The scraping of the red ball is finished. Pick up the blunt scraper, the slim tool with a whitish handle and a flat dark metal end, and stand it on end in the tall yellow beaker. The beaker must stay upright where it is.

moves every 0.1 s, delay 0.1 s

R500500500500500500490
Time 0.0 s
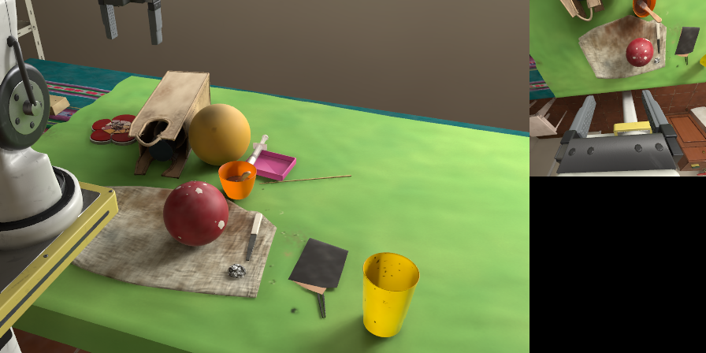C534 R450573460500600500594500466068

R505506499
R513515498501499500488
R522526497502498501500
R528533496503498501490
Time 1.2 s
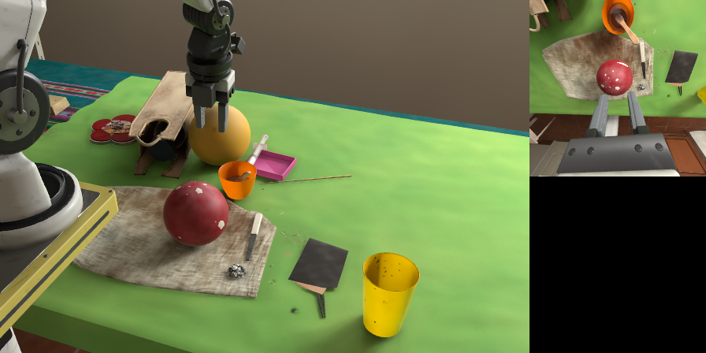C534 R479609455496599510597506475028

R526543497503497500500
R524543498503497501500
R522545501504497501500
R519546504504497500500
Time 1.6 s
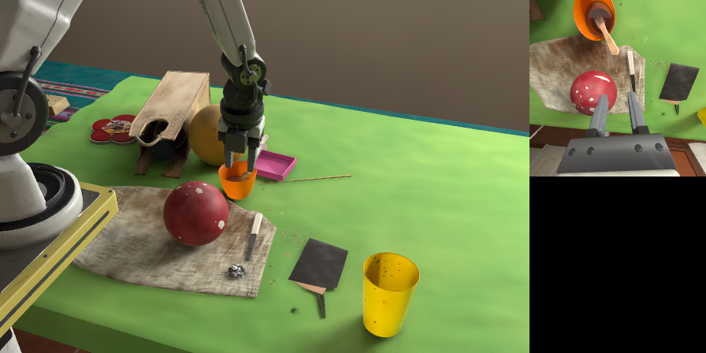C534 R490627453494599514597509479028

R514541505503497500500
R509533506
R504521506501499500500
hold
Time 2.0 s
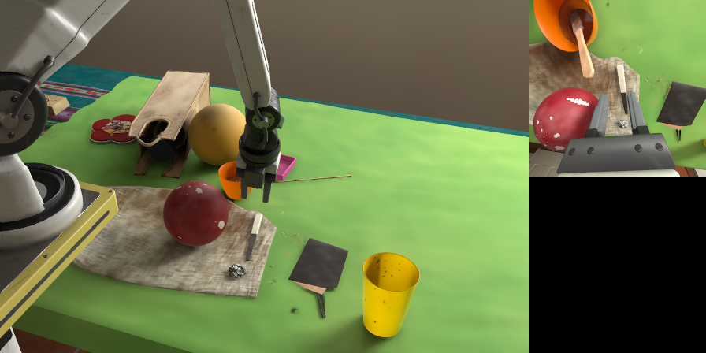C534 R497646455493598518598510483028

hold
hold
R500500500
R500502500
R501509503
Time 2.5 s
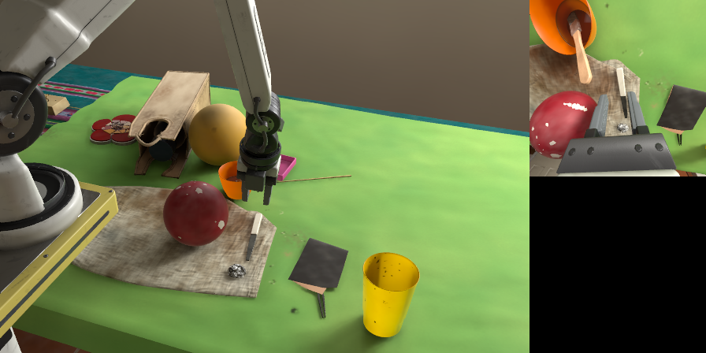C534 R497647456493598519598510483028

R502517506
R502522507
R501523507
R501519506
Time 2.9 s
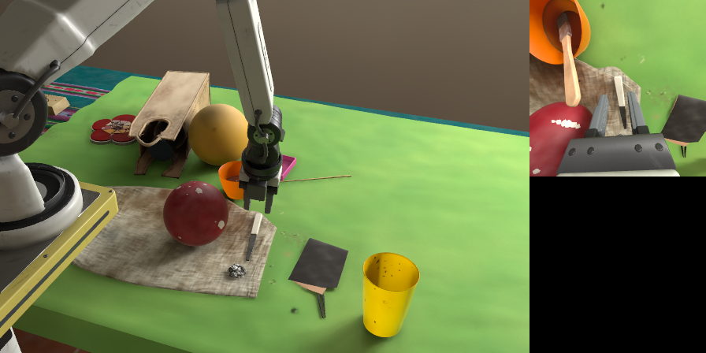C534 R497655458493598518598510483028

R501514505
R501510504
R500506502
hold
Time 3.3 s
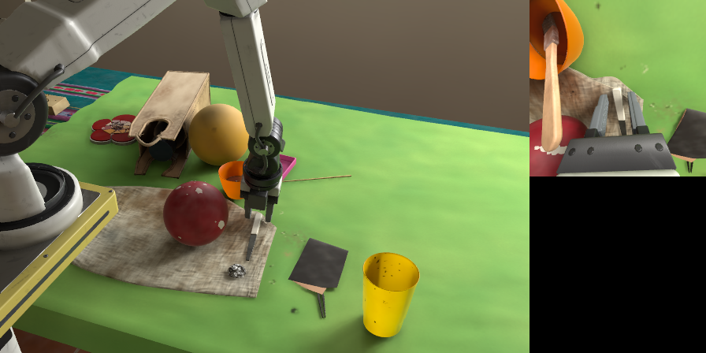C534 R498661460493598518598510483028

R500501501
R500500500500500500472
R500500500
hold
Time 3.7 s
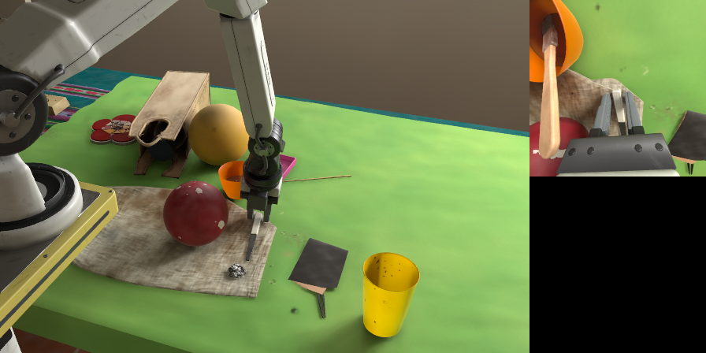C534 R498661460493598519598510483013

hold
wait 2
R505490497501502498500
R511480495501505496500
R519475493501509492500
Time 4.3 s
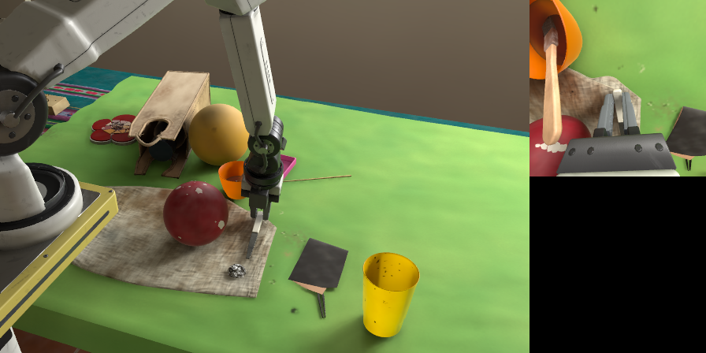C534 R499658460496598520598508481012

R523475490500513490500
R525476488500515488500
R525477487500515488500
R525478486501515488500
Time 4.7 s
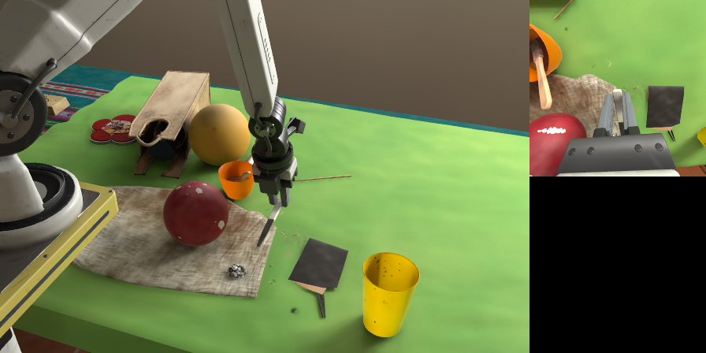C534 R509647455514597519593494463012

R525479485502516488500
R525479484502515488500
R525479483503515489500
R524479481503515489500
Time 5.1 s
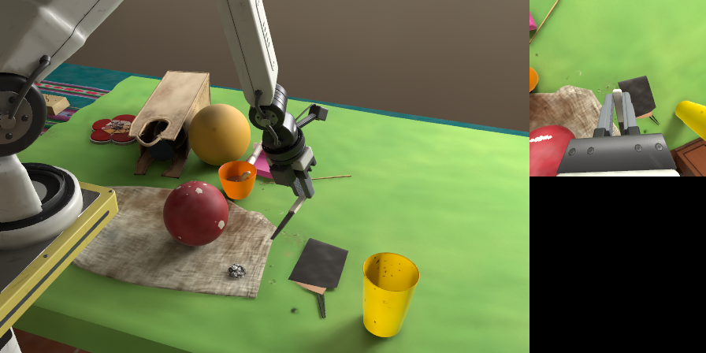C534 R520638449535592516580480443012

R523479480503515488500
R523480480503515488500
R522480479504515489500
R521480479504515488500
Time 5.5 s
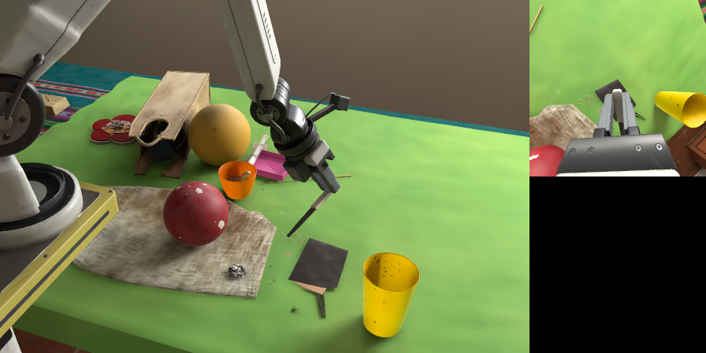C534 R530629440553584510560471426012

R520480478504514488500
R520481477504514488500
R519481477505514488500
R517482476505514488500
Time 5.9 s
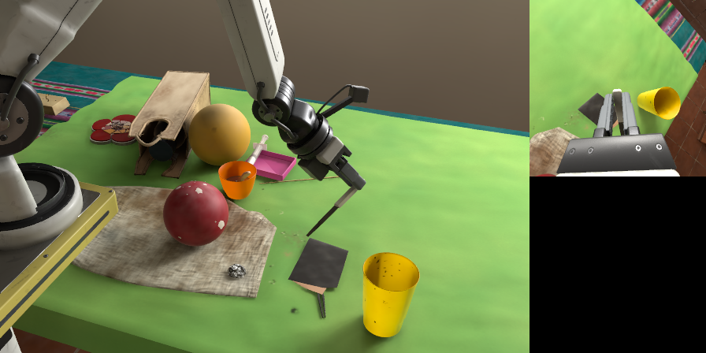C534 R538621430568573502538468413012

R517482476505514487500
R516483476505513487500
R514483476506513487500
R513484475506513487500
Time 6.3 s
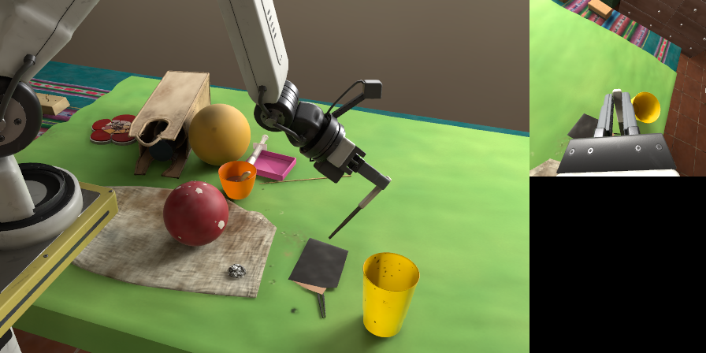C534 R545613420580559493513470405012

R513485475506512486500
R512486475506511486500
R511487475506511486500
R510489475506511486500
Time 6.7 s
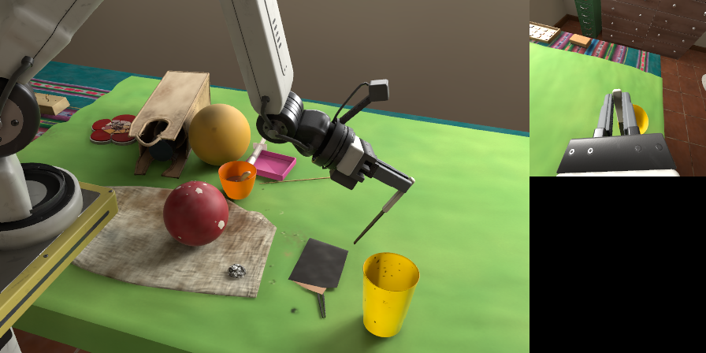C534 R551606409589543482491479403012

R510491476506511485500
R509493476506510485500
R508494477506509485500
R506497481505507487500
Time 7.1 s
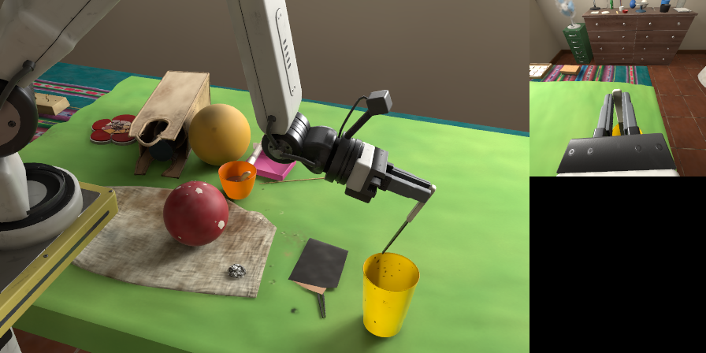C534 R555603398593525471473492404012

R504499486504505490500
R502500492502502494500
hold
R501500500500500500500
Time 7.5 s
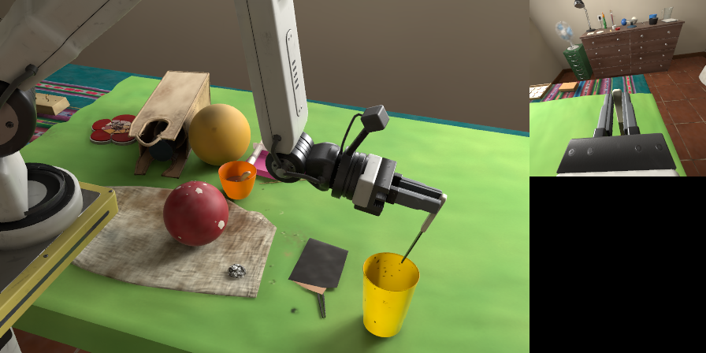C534 R556602393593514467467500406012

hold
R500502500
R498514501501500502500
R496527502501500504500
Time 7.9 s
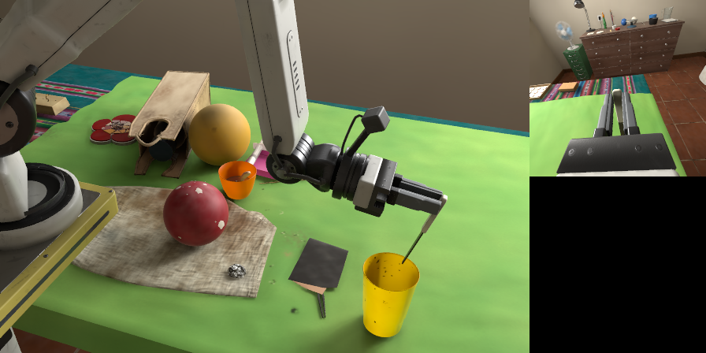C534 R556603393593515467466500406012

R494537503501500504500
R493542503501500503500
R493544503501500502500
R493543503
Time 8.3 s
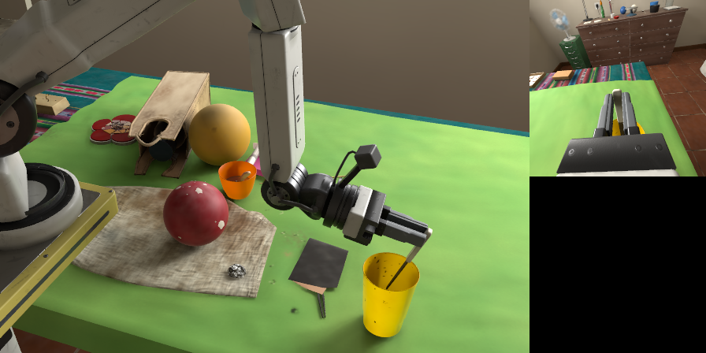C534 R554617394592520467466500406012

R494535502
R496525502
R497516501
R498510501
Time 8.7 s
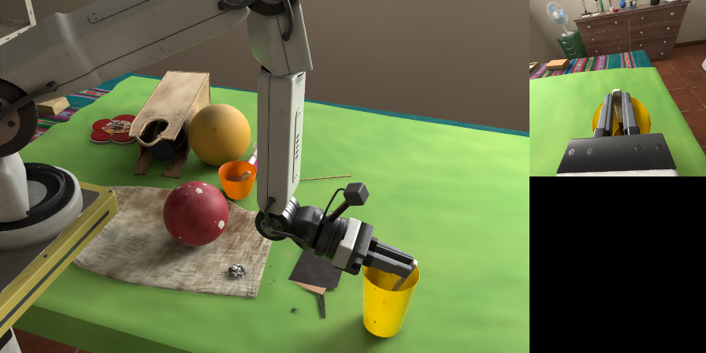C534 R552633396592521467466500406012

R499505500
hold
hold
R500500500500500500513
hold
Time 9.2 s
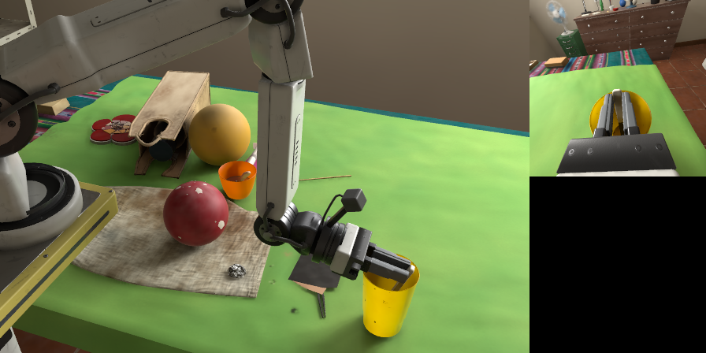C534 R551635396592521467466500406012

hold
hold
R498497501
R494491502
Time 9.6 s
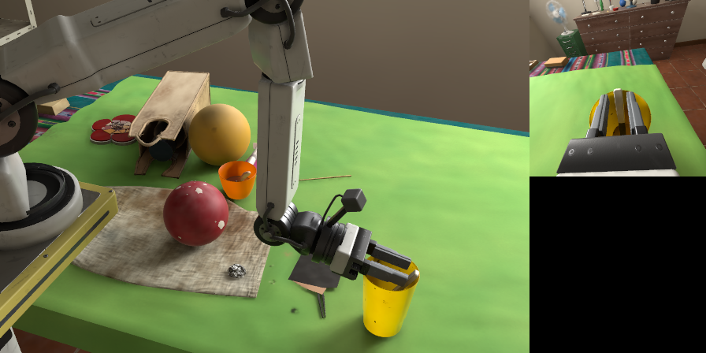C534 R551635396592521467466500406025

R489482504
R485474505
R485468505500500500535
R487466505
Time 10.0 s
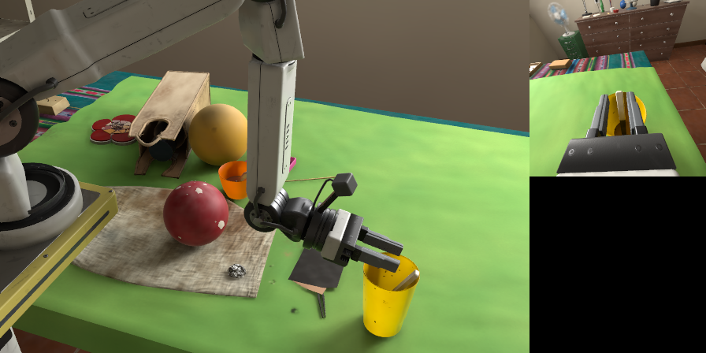C534 R547628397592521467467500406025

R489468504
R491471503
R495479502
R498491501
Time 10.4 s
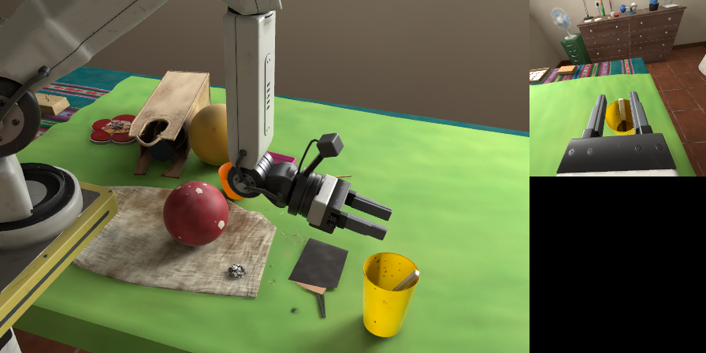C534 R542614399592521467467500406044

hold
R500500500
hold
hold
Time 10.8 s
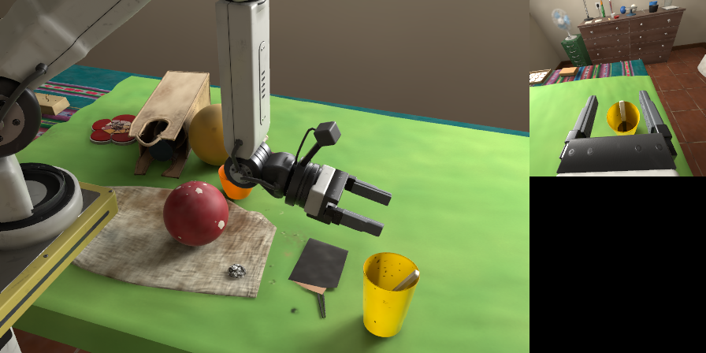C534 R541612399592521467467500406060

hold
hold
hold
hold
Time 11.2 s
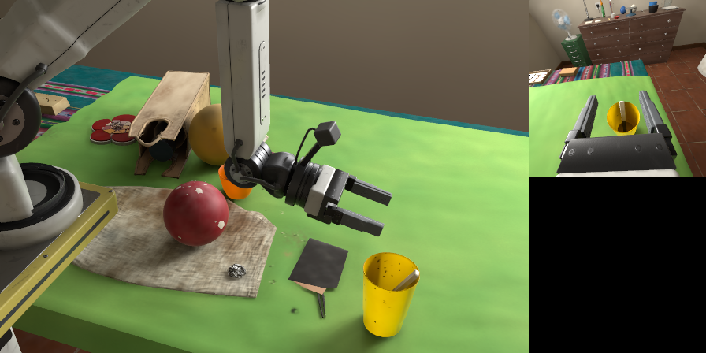C534 R541612399592521467467500406060

hold
hold
hold
hold
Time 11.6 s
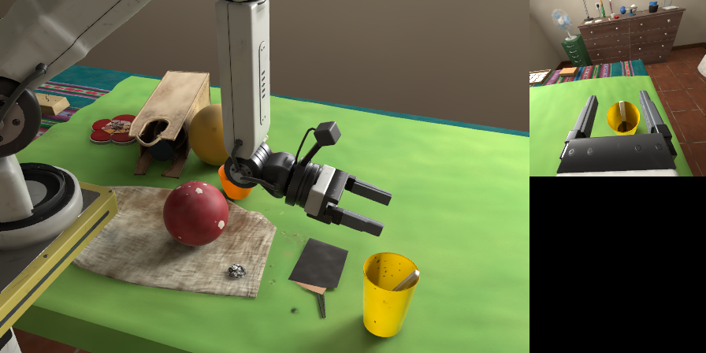C534 R541612399592521467467500406060

done
